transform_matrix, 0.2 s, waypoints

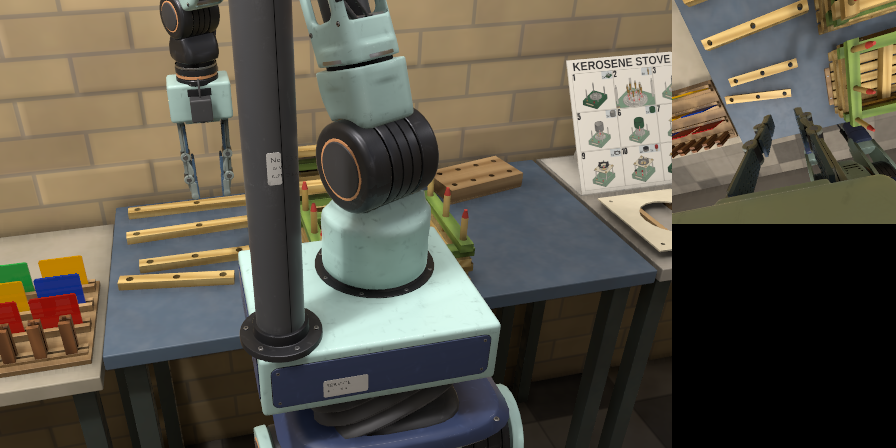R 382 186 208, 0 0 -100, 0 -100 0, 37. Base. Camera -651 200 726, 84 -19 -51, -22 -98 -1
matrix: 1.000 0.001 -0.002 0.382 0.001 -1.000 -0.001 0.186 -0.002 0.001 -1.000 0.208; gripper: 0.037
base: 0.000 0.000 0.000

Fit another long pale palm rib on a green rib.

matrix: 1.000 0.001 -0.002 0.381 0.001 -1.000 -0.001 0.186 -0.002 0.001 -1.000 0.208
base: 0.000 0.022 0.000
